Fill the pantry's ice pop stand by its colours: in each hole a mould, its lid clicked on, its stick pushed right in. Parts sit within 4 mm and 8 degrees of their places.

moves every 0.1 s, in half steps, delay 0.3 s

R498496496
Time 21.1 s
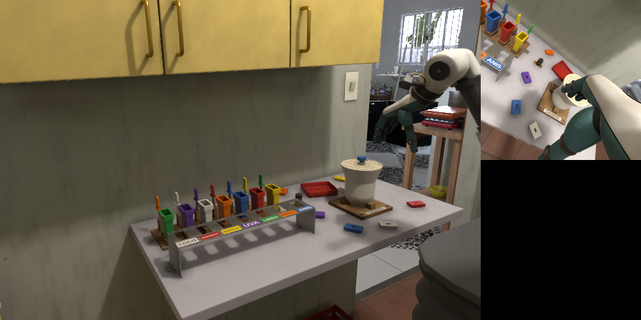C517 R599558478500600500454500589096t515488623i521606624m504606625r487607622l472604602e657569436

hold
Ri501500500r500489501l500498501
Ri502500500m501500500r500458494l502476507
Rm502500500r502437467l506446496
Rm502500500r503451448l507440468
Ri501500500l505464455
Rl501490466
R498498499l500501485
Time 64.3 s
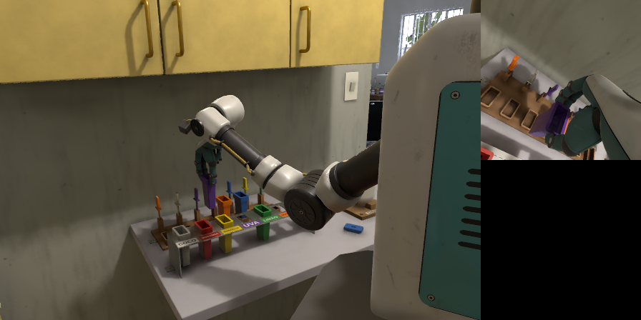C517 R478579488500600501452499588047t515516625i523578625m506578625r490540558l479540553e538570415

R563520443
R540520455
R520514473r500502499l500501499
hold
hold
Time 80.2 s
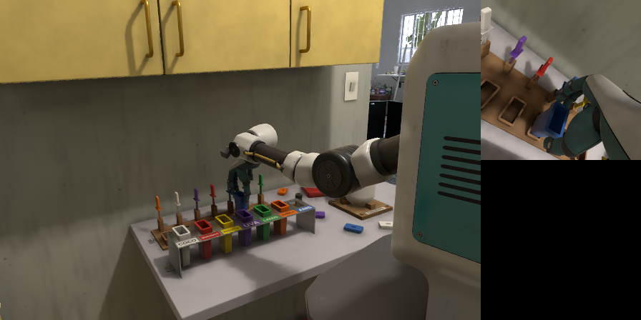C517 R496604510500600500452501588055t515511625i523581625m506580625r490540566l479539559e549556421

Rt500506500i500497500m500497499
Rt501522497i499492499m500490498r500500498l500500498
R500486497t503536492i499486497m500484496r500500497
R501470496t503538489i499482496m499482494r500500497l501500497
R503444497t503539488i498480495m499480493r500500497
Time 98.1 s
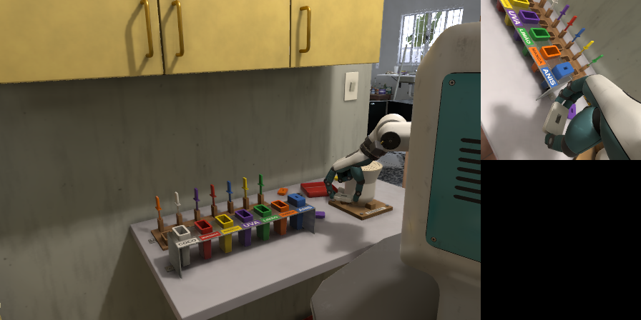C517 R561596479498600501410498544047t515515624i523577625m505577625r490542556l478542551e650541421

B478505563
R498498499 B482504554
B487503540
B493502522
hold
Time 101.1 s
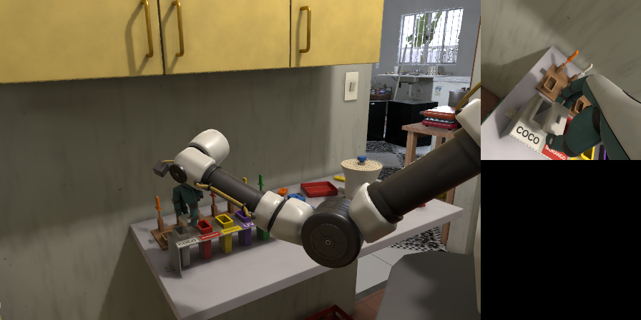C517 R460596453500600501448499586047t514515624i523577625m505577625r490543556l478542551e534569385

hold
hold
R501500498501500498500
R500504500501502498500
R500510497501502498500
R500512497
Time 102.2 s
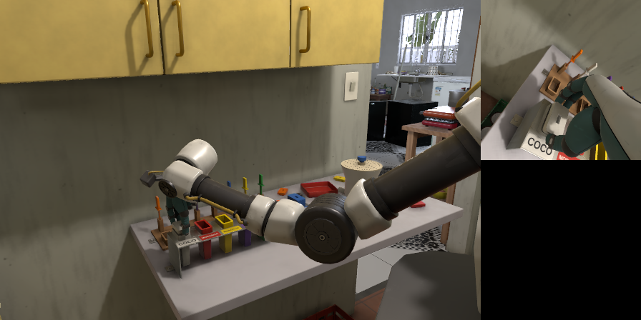C517 R458601453500600502452498587047t514515624i523577625m505577625r490543556l478542551e533569384

R501518496
R503534497
R503546497
R503554497
R503554497
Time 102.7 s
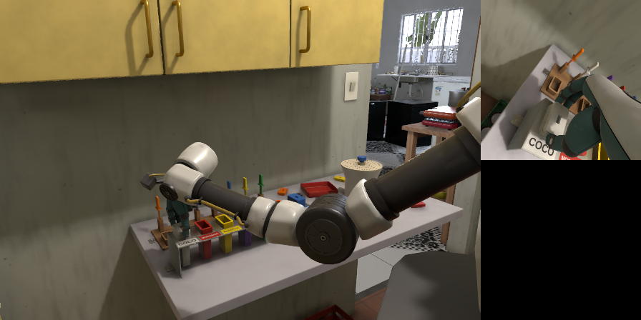C517 R458602453499600503452497587047t514515624i523576625m505577625r490543556l478542551e534569384

R503552497
hold
hold
R504532495497500495500t503530493i499487497m500487497
R504516495t501511499i500496499m500496499
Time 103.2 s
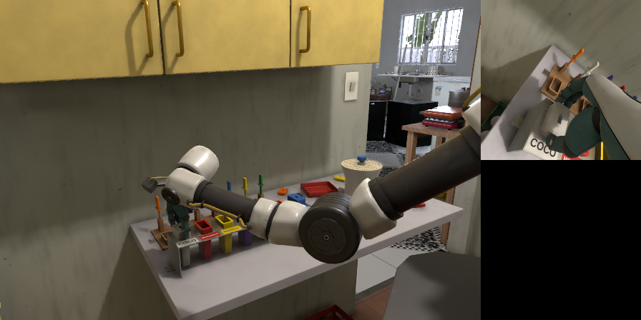C517 R457603453498600504452496587047t513514624i523575625m505576624r490543556l478542551e533568385

R504502495t500499500i500501500m500501500
R504490495t500497500i500503500m500503500
R505474497t500495500i500505500m500504500
R513460500t501488500i500514501m500514501r500498503l500498504
R538456517502496501500t501491500i500511501m501511501r500497504l500499503
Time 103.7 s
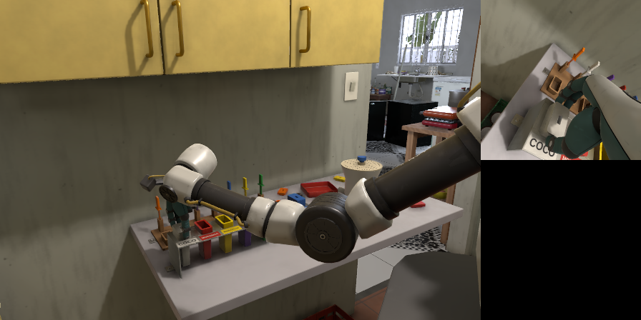C517 R458602453501600502452498588052t513511624i523578625m505579624r490543556l478542551e533568384

R570470538501492498500t501496500r500498506l501498505
R593482557503486497500l501500503
R599486562503482497500l500500503
R600488561504480498500r500500502l500500502
R602490562505478497500r500500502
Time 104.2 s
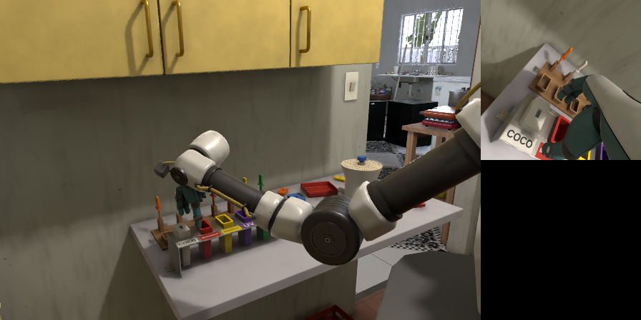C517 R469595460501600503448498585073t514503624i523590626m506590625r490540562l479540556e540572389

R603490561505476497500r500500502l500500501
R603490561504476495500r500500502l500500501
R603490561504474495500
R602490562505474497500
R600490561505474497500l501499501
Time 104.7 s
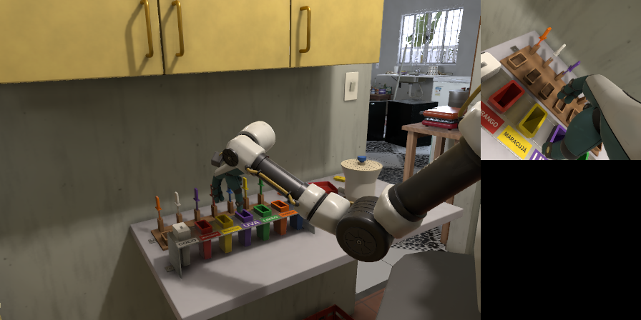C517 R493594475503600507433496574072t515503624i523590626m506590625r490540565l478540558e561579403

R600490561505476497500
R600490561505474497500
R600490561505474497500
R603492561504474495500
R603500561503476497500
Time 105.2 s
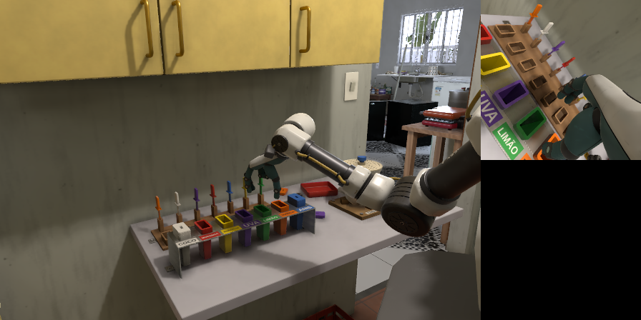C517 R519592492504599513417496556072t515503624i523590626m506590625r490540566l479539560e590573420

R597516558504476498500
R593534554504476498500
R584556549505476497500
R575574545505478497500
R561586536504480498500
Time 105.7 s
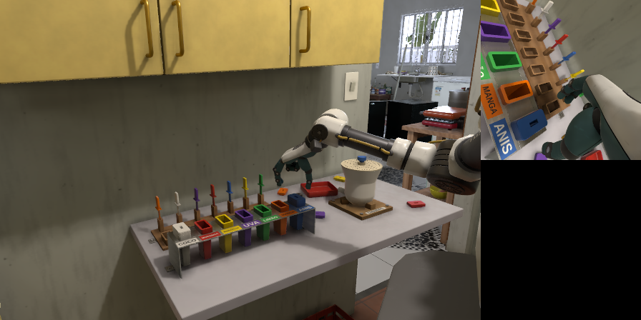C517 R541595505504599516408497539072t515503624i523590626m506590625r490540566l479539560e614557429

R551586530503482497500
R540572523503486497500
R530554514503488497500
R516528506
hold
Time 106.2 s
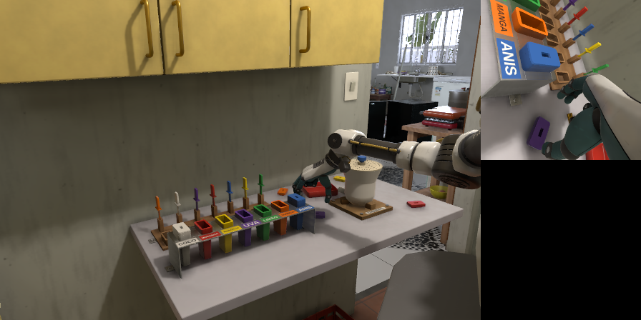C517 R556616515503598520403498524072t515503624i523590626m506590625r490540566l479539560e611557429

hold
hold
hold
hold
R501494496
hold
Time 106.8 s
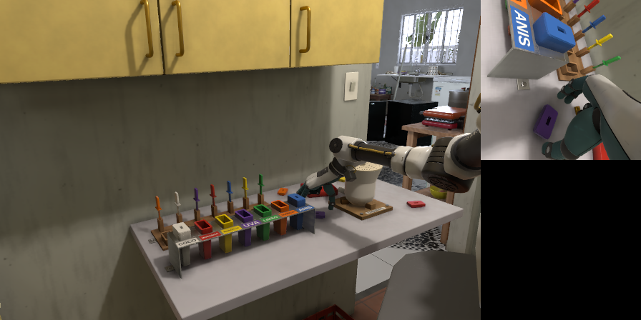C517 R557618516503598520402499522072t515503624i523590626m506590625r490540566l479539560e609558430

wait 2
R501510496t500507500i500496499m500495500
R501522496
R501530496i500495500m500495500
R498526496t500505500i500494500m500495500
R500516497t500505500i500494500m500495500
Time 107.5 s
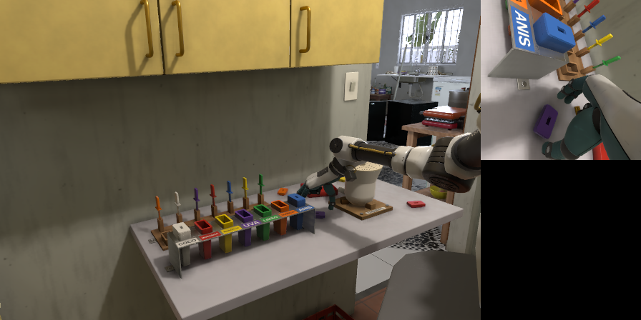C517 R558620516503598520402499522066t515506624i523587625m506587625r490540566l479539560e608559429

R498508496t500505500i500495500m500495500
Rt500504500i500495500m500495500
R501496496t500499500i500495500m500495500
Rt501501500i501500500m500499500
R503494497t501515499i500495500m500495499r500500499l500500499
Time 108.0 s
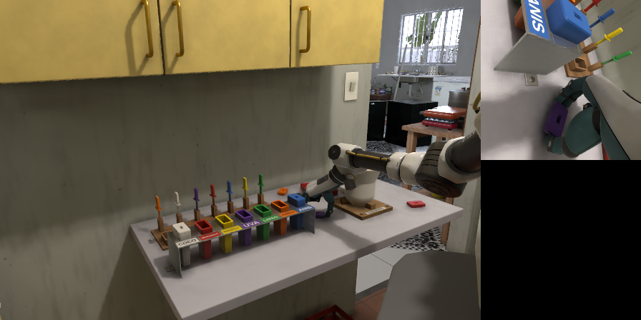C517 R557625516503598520402498522051t515513624i523580625m506580625r490540566l479539560e605560429

R501480496500502500500t502530494i499489498m500489497r500500497l500500497
R501458496t503538490i498482497m499483495l501500497
R500426497502510501500t503536490r500500497
R498400496502518501500t503537489i498480496m499480494r500500497l501501497
R491386489500524500500
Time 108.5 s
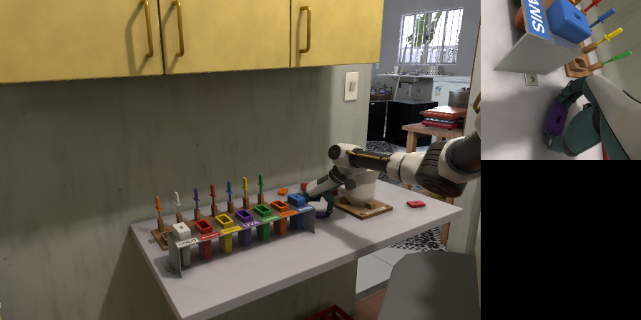C517 R558623516503598520403498522047t515516624i524578625m506578625r490540564l479539558e607560429

R480384480500528500500m500481494r500500497l500500498
R456400466500530500500i499480496r500500497l500500498
R432424451500532500500
R411454438499532502500
R402478433499534502500r500501498l500501499
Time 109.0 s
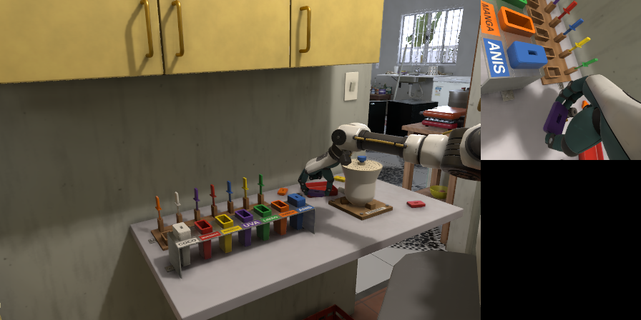C517 R555600514506598520408498538047t515516624i523578625m506578625r490540560l479540554e621550430

R399492431500534500500
R399496431500534500500
R399496431501534498500r499501499l500501499
R400496429501534498500
R400498429501532498500
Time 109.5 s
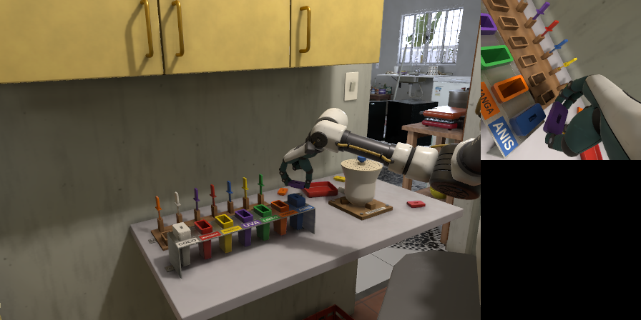C517 R534593499511598517421498561047t515516624i523578625m506578625r490541557l479541552e602568423

R402502430500530500500r500502499
R405508433500528500500
R412514437501526498500
R430520449501520498500
R451520462501514498500
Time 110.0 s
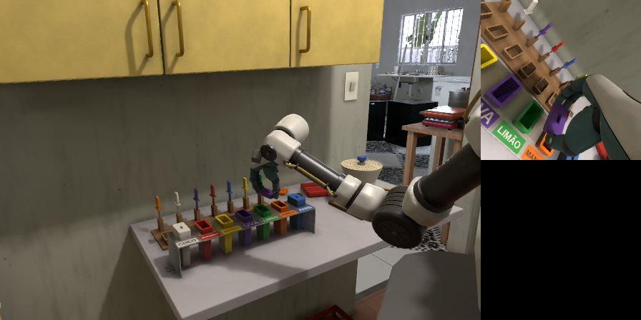C517 R511593483515598513440498580047t515516624i523578625m506578625r490542556l478542551e568580406

R475512479
hold
hold
R501496498
hold
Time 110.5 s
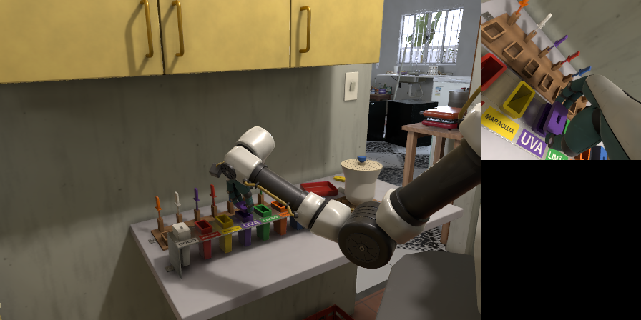C517 R497598474518598512451498587047t515516624i523578625m506578625r490543556l478542551e555580397

hold
R500498500500500503500
R502500501498500506500
R503506503
R503512500
R500518497
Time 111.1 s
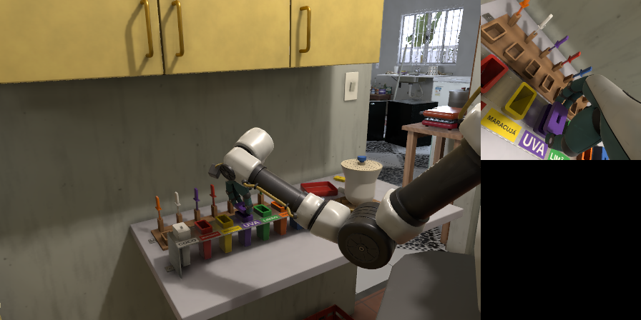C517 R497598475516598511451498587047t515516624i523578625m506578625r490543556l478542551e556580397

R500516497
R500510497
hold
hold
R501520498
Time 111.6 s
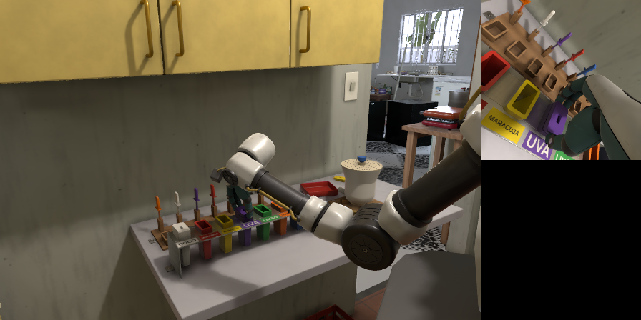C517 R497601475515598511451498587047t515516624i523577625m506578625r490543556l478542551e557581397

R501536498
R501548496
R503554497
R503554497
hold
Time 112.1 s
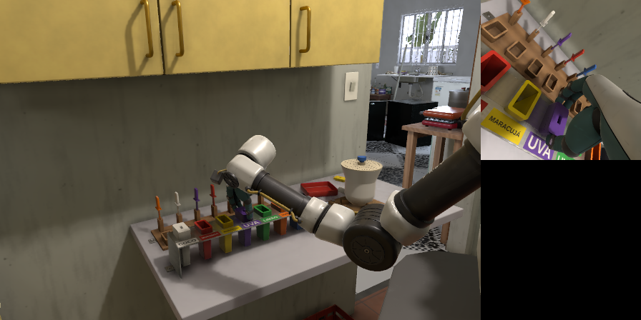C517 R497602475514598512451496587046t513515624i523576625m506577624r490543556l478542551e557581397

R503552497495498496500
hold
hold
R505532497t503521497i500491499m500492499
R505514497t500501500i500500501m500500501
R504500498t500498500i500502500m500502500
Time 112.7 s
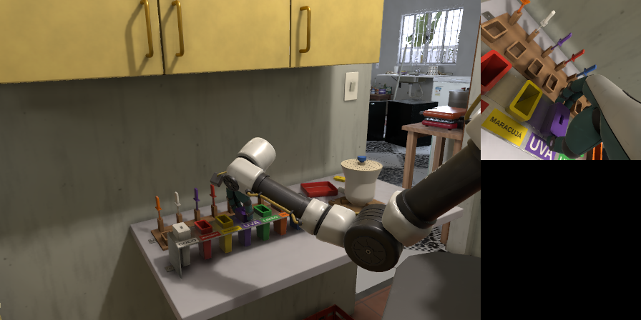C517 R497603475514598513451495587047t512514624i523575625m506576624r490543556l478542551e557581397

R503488497t500496500i500503500m500503500
R504474495t501492500i500508500m500509500r500499502l500499501
R502466494t502493500i500508500m501508501r500497503l501497503
R501464493t502497500m501505501r500498506l501498505
R501468496t501501500i501502500r500499504
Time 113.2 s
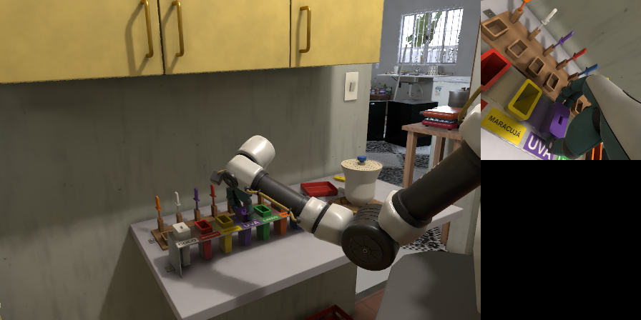C517 R497602475515598511451498587057t513509624i523581625m505581624r490543556l478541551e557581397

R500478497l500500502
Rr500500502l500500502
hold
Rr500500502
Rr500500502l500500502
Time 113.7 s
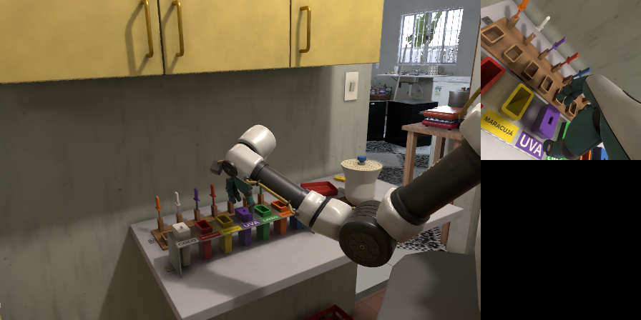C517 R497596475515598511450498587065t514507624i524586625m506586625r490540562l478539556e556579398

R501490496t501507500i500494500m500495500r500500503
R500480497
R501472498i500495500m500495500
R501466498t500504500m500498500l501500500
R503472497t500511500i499495500m500495500r500500498l501500498
Rt500503500i500498500m500498500r500499500l501500500
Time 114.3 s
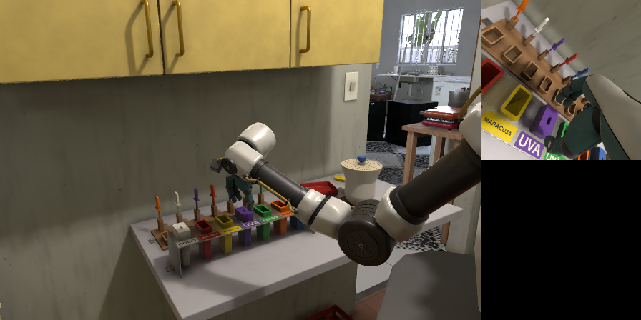C517 R497594475515598511450498587053t515513624i524581625m506581625r490540566l478539559e555579399

Rt500497500i500501500m500500501r500500501l500500501
R500496497i500502500m500502500r500500501
Rm500501500
B501500499
B503498491
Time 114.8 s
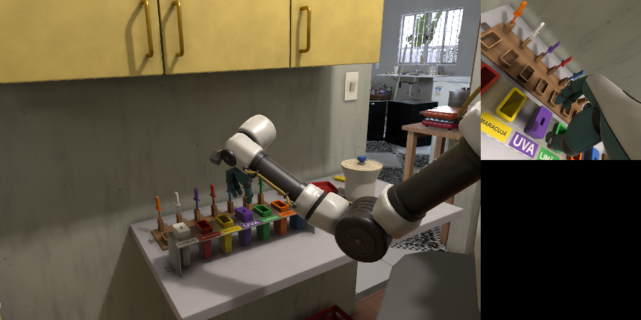C517 R498591475515598511450498587049t515515624i524579625m506579626r490540566l479539559e555578399

B509496475
B515493457
B520491443
B522489435
B523488432
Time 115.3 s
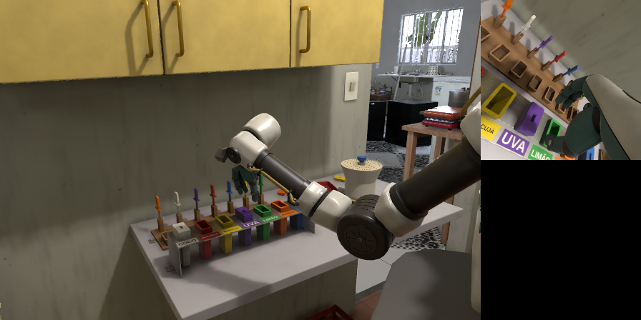C517 R506590482516598510456498590050t515514624i524579625m506579625r490540566l479539560e558578403

B522489435
B520490443
B515493456
B509496473
hold
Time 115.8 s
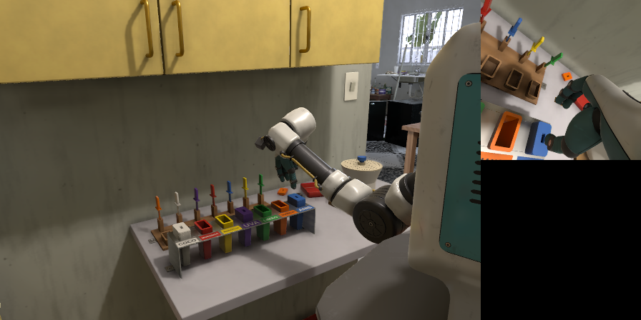C517 R539591505518598506478498598050t515514624i523579625m506579625r490540566l479539560e571578415

hold
hold
hold
hold
hold
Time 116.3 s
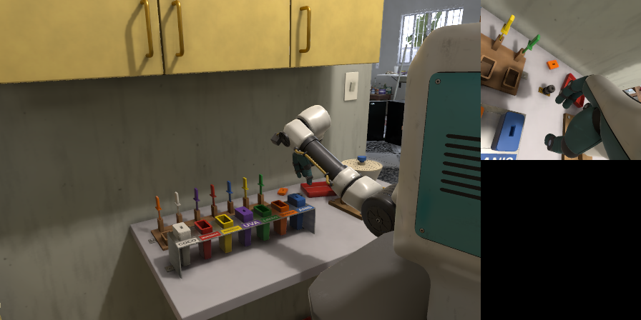C517 R546590507518598505483498598050t515514624i523579625m506579625r490540566l479539560e574578417

hold
hold
hold
hold
hold
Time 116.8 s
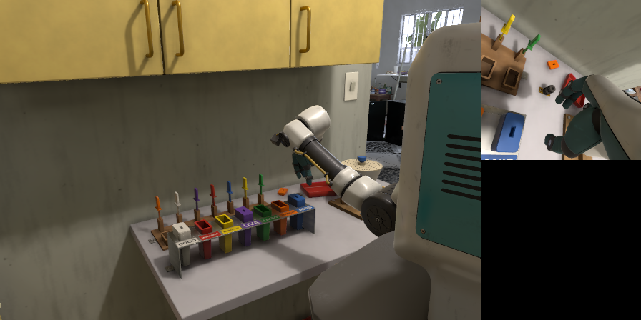C517 R546591508518598505483498598050t515514624i523579625m506579625r490540566l479539560e574578417

R516486500
R535474506
R565458513500502503500
R584448518
R600438521499502504500
R605432521499502504500
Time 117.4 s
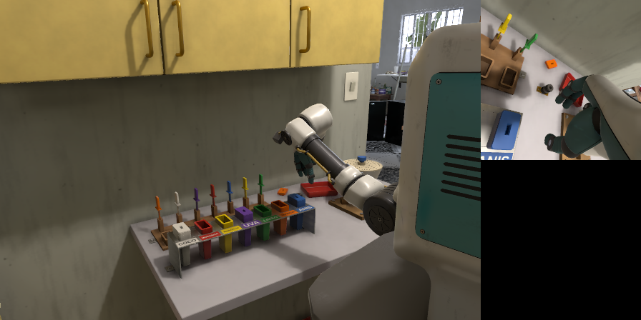C517 R550588509518598505483498598050t515514624i523579625m506579625r490540566l479539560e579577420

R607430522499502504500
R607430522499502504500
R605432521499502504500
R605436521500502506500
R608444523500502506500
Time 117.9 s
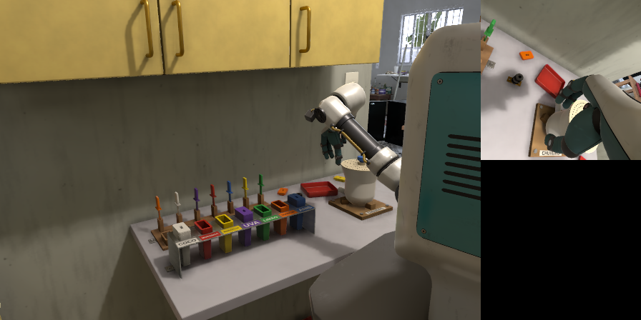C517 R574574514514599504484498599050t515514624i523579625m506579625r490540566l479539560e604569430

R613454524500502506500
R613484524498504506500
R611514523498504506500
R598552520499502507500
R587574518500502506500
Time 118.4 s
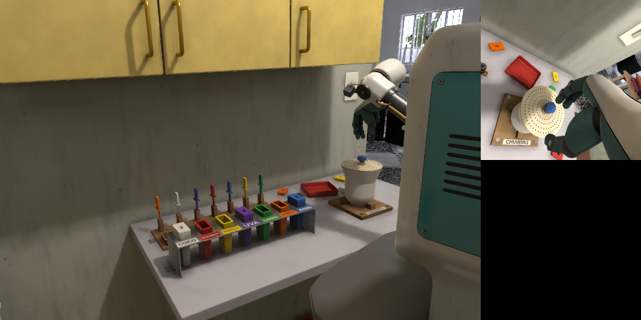C517 R600562520510599504486498599050t515514624i523579625m506579625r490540566l479539560e636550432

R574592515500502506500
R567600514500502506500
R564604514500502506500
R564606514500502506500
R565606513500504503500
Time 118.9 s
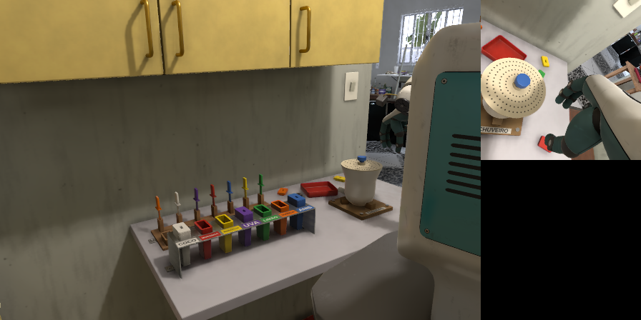C517 R621577525506600502488499599050t515514624i523579625m506579625r490540566l479539560e654533425

R565604513500504503500
R562602510500502503500
R558594509500502503500
R546578507
R532556506502500501500
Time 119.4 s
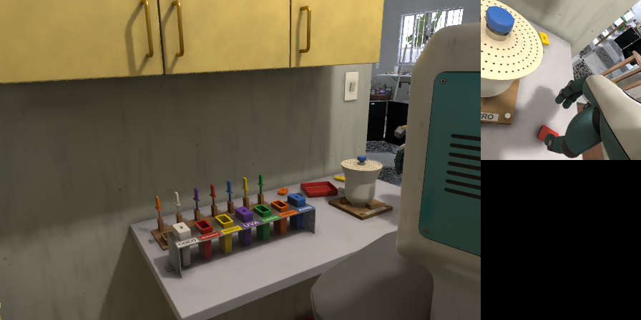C517 R637603529502600502491499600050t515514624i523579625m506579625r490540566l479539560e647550424

R516528500502500501500
R505508497
hold
hold
hold
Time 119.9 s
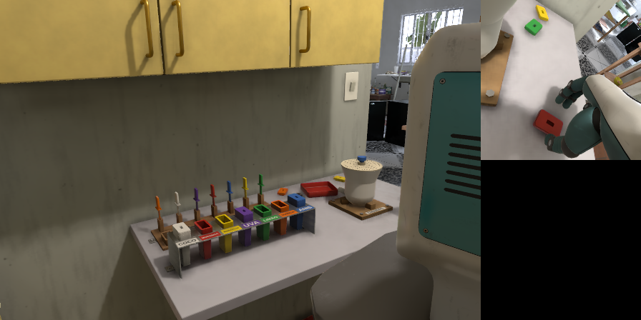C517 R646618531499600502491498600050t515514624i523579625m506579625r490540566l479539560e638556427

hold
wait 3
R498506493t500505500i500495500m500495500
R499518492
R499528492t500505500i500495500m500495500
R500524494t500504500i500495500m500495500
